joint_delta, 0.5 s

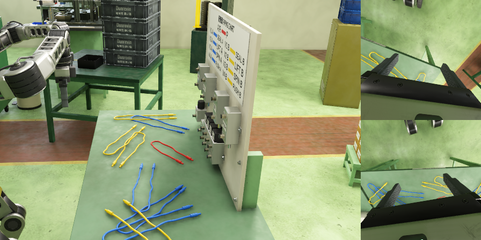R joints 107 32 -85 105 -72 100 -105, 391 -95 291, 0 0 -100, 0 100 0, 110. L joints 110 64 -97 111 -77 98 -132, 397 284 251, 0 0 -100, 0 100 0, 110. Torso joints 412. Base. Camera 400 -1411 758, 28 87 -39, 96 -29 3

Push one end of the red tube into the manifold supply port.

R500500500499501501499500 L500499500499501500500500 B635493447
